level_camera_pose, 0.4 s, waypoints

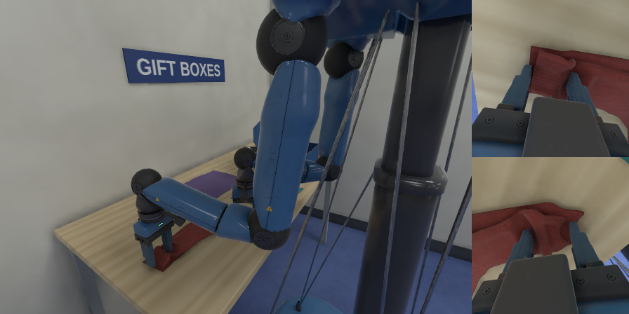R 20 452 680, -1 100 0, 99 1 10, 54. L -237 451 512, -1 100 0, 49 0 87, 54. Base. Camera 471, -1 31 95, 100 4 0
R505613420499600500599501510054 L441613378499600500549500587054 B500500500

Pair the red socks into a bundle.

R505614420495600500599505510045 L439605377495600502549501587057
